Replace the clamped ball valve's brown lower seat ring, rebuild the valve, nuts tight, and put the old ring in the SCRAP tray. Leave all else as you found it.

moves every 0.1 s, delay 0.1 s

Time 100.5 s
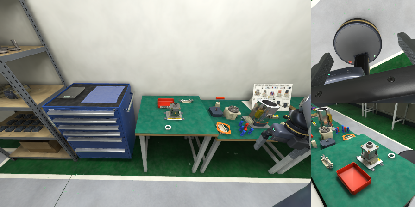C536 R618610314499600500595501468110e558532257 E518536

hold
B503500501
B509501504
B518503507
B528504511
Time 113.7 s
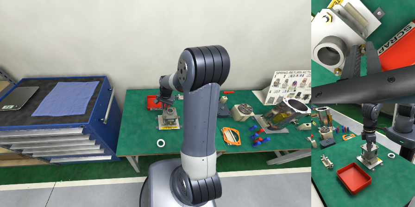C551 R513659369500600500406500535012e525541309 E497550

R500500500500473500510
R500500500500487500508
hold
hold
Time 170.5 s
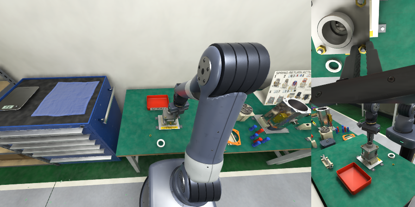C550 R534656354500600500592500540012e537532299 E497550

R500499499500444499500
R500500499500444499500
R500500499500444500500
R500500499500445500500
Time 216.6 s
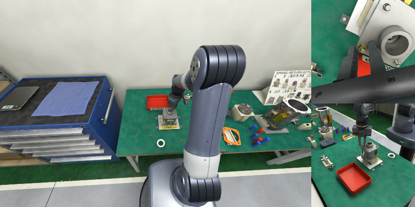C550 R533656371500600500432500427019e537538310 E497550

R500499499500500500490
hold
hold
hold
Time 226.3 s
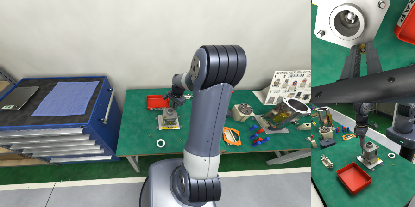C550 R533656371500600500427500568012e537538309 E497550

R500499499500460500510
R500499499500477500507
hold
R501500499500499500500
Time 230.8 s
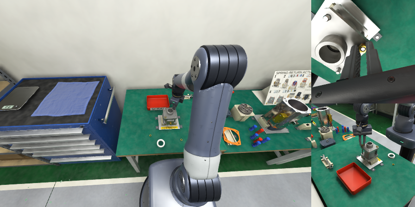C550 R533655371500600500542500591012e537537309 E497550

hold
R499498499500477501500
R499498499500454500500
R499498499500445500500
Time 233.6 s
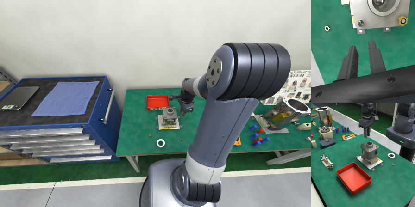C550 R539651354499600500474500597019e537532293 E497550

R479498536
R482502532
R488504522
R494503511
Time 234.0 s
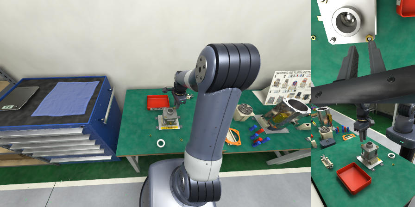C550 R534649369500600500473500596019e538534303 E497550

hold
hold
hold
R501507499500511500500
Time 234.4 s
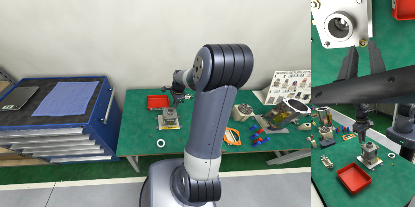C550 R533650371500600500473500596019e537536306 E497550

R501514499500521500500
R500514499500515500500
R500510499500505500490
R500505499
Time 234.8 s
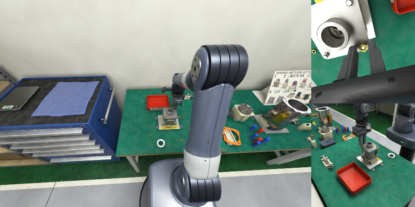C550 R533655371500600500493500600019e537537308 E497550

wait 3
R501500499500500500497
R501500499500500500497
R501500499500500500497
R501500499500500500497
R501500499500500500497
R500500499500500500497
R500500499500500500497
R501500499500500500497
R501500499500500500497
R501500499500500500497
R501499499500500500497
R501498499500500500497
R500498499500500500506
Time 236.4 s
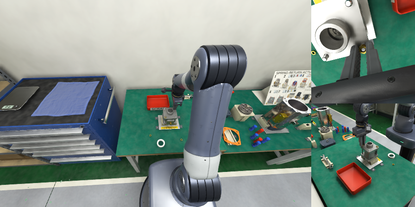C550 R533655371500600500493500600012e537538309 E497550

hold
hold
R502490497500504500500
R505482492500509500500
R513483477500519500500
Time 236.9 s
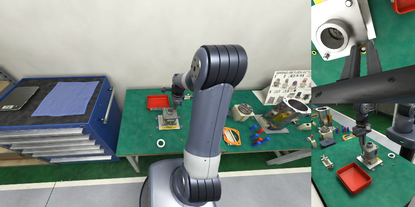C550 R533654370500600500495500600013e537537308 E497550

R521491464500528500500
R525499458500533500500
R525505457500534500500
R524513459500535500500
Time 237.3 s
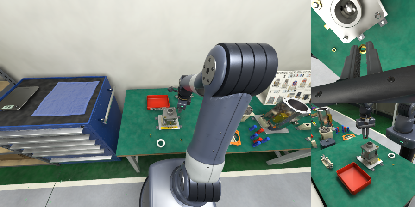C550 R541650357500600500532500595012e540531296 E497550

R523520462500537500500
R520528466499537500500
R517534471499536500500
R513541478500535500500
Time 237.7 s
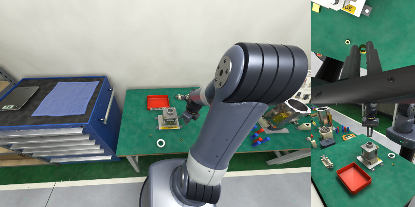C550 R547660340499600500578500563012e540532291 E497550

R510544484500532500500
R506544490500527500500
R503540495500522500500
R501530498500514500500
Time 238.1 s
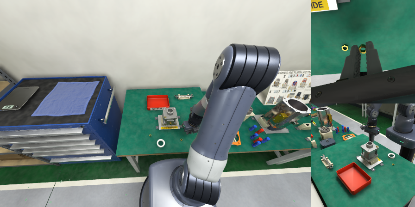C550 R552679332499600500598501520012e546539306 E497550

R501520499500508500500
R501513500
R500509500
R500505499
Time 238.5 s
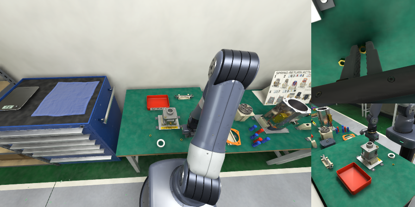C550 R556687333500600500600500506012e553545318 E497550

hold
R500501499500500500500
hold
hold
R500500500
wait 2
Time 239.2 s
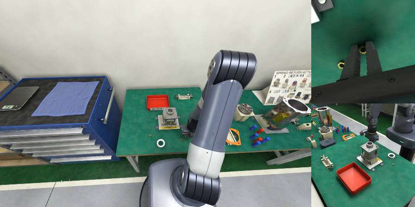C551 R552690332500600500600500505012e549547318 E497550

hold
R500500499500500500510
R500500499500500500507
hold
hold
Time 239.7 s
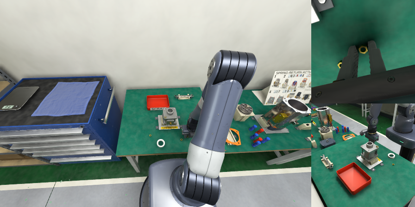C550 R556688333500600500600500506019e553546319 E497550

R500499500
R500491500500502500500
R500481499500505500500
R499468499500515500500
R497458501500527500500
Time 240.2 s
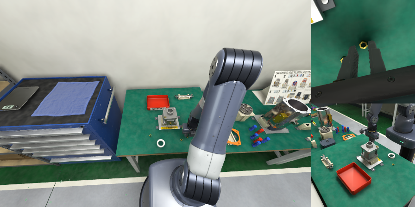C550 R556682333500600500600500500019e552542315 E497550

R492453504500535500500
R486453507500541500500
R480456510500546500500
R474461513500549500500
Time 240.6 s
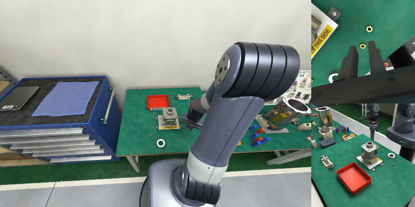C550 R548664334500600500584500446019e541533294 E497550

R467468517500552501500
R462475520500552501500
R459483522500552501500
R457490523500550501500
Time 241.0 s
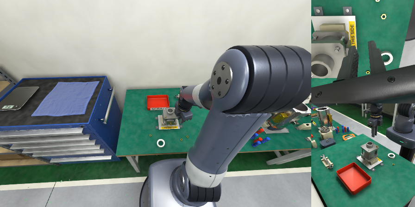C550 R533651342500600500524500403019e535530284 E497550

R457497523500548501500
R459504521501545500500
R473513514501530500500
R490522506500512501500
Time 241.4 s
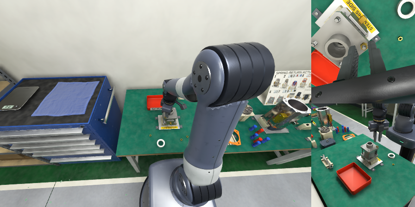C551 R515651351501600500458500409019e529532291 E497550

R500521500
R502514499500500501481
R501507499
R501502500501500500500
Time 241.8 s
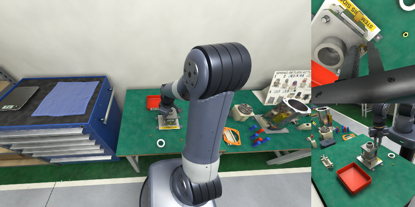C550 R517657353500600499454499411013e531533299 E497550

hold
hold
hold
R500501499500477500500
R500501499500454500500
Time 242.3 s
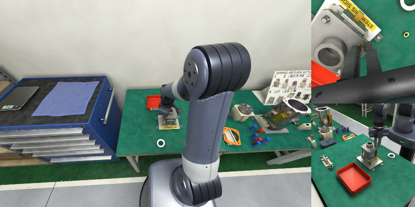C550 R514659351500600500453500412012e527535298 E497550

R500501499500445500500
R500501500500444500500
R500501500500443500500
R500501500500443500500
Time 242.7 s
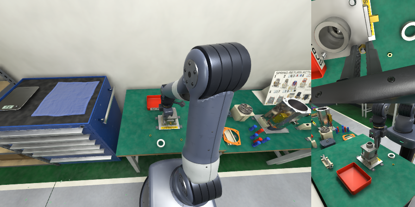C550 R514659351500600500525500403012e527535298 E497550

R500501500500444500500
R500501500501444500500
R500501500501444500500
R500501500500444500500
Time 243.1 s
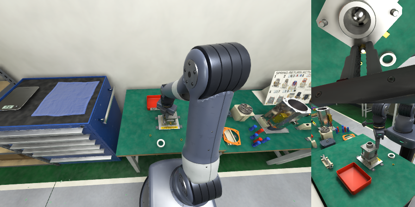C550 R514659351500600500589500454012e527535298 E497550

R500501500500444500500
R500501500500444500500
R500501500500444500500
R500501500500443500500
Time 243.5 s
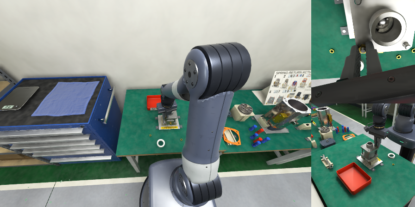C550 R514659351500600500594500535012e527535298 E497550

R500501500500443500500
R500501500500444500500
R500501500501444500500
R500501500501443500500
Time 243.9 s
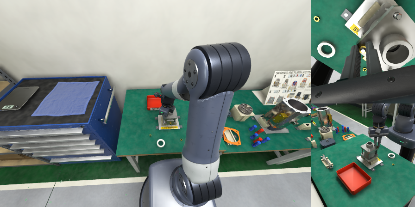C550 R514659351500600499537501593012e527535298 E497550

R500501500500443500500
R500501500500444500500
R500501500500444500500
R500501499501444500500
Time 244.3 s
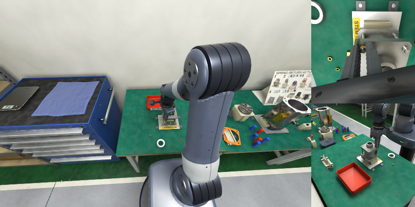C550 R514658352500600500456500590012e527535298 E497550

R500501499501444500500
R500501499500445500500
R500501499500456500500
R500501499500468500510
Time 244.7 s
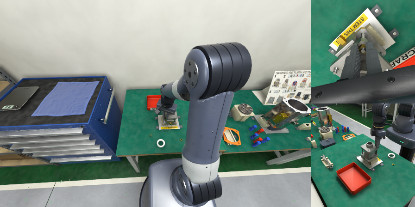C550 R514658351500600500404500529012e527535298 E497550

R500501499500482500508
hold
R501499500
hold
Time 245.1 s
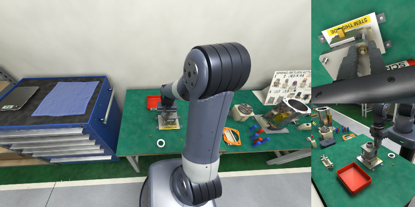C550 R517657353500600500400500498020e531533299 E497550

hold
hold
R500500500500523500500
R500500499500546500500
R501500499500554500500
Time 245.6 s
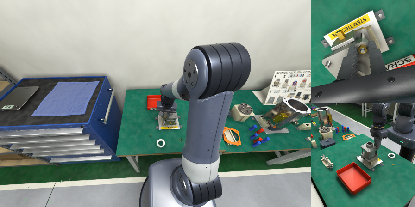C551 R514659352500600500402500522020e527535298 E497550

R501499499500556500500
R501499500500556500500
R500499500500556501500
R500500500500555501500
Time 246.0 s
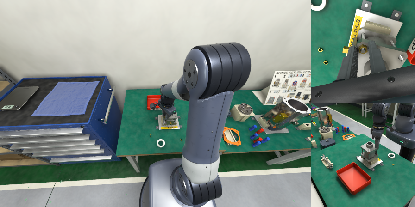C550 R517657353500600500450500587020e531533299 E497550

R501500499500555500500
R501500499500556500500
R501500500500555500500
R501499500500555500500
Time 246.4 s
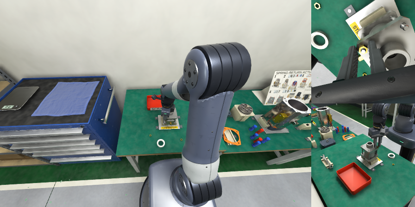C550 R517657353500600500531500595020e531533299 E497550

R500499499500556500500
R500500499500556501500
R500500500500556501500
R501500500500555500500
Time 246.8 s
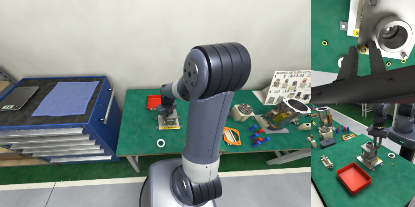C551 R514659351500600500592500540020e527535298 E497550

R501499499500555500500
R501499499500555500500
R500500499500555501500
R500500500500555501500
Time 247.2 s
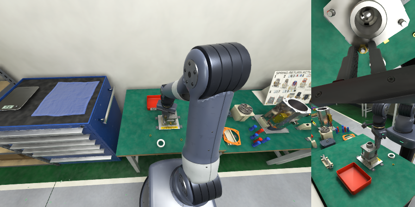C551 R514659351500600500592500460020e527535298 E497550

R501500500500556500500
R501499500500556500500
R500499499500556500500
R500499499500555500500
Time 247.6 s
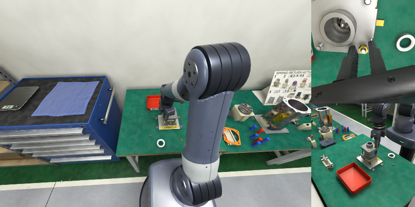C550 R517657353500600500532500405020e531533300 E497550

R501500500500554500500
R501500500501549500500
R501500500501539500500
R500499499500523501500
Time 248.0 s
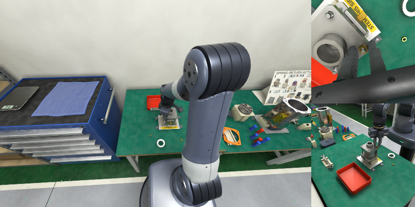C550 R517657353500600500458500409020e531533299 E497550

hold
R501500499500501500500
R501500500500500500489
hold
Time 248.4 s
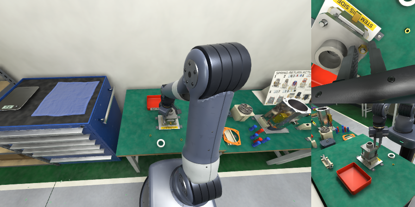C550 R517657353500600500446500416019e531533299 E497550

hold
hold
R500499499500496500500
R500499499500476500500
R500499499500456500500
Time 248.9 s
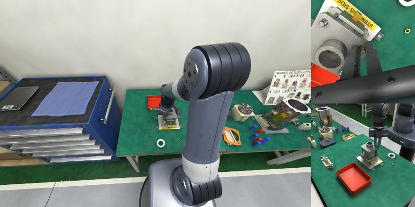C550 R517657353499600500448499415012e531533300 E497550

R501499499501447500500
R501499500501445500500
R501499500500444499500
R501499500500444499500
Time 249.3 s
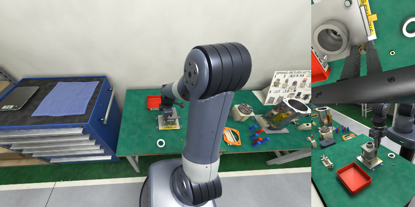C550 R517657353499600500518500402012e531533299 E497550

R500499500500444500500
R500499500500444500500
R500499500500445500500
R500499500500445500500
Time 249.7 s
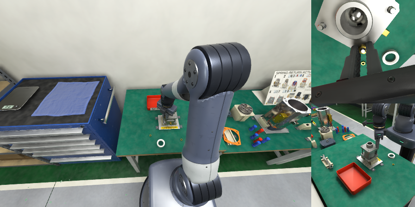C551 R514659351500600500585500447012e527535298 E497550

R500499500500444500500
R500499500500444500500
R500499500501444500500
R500499500501445500500
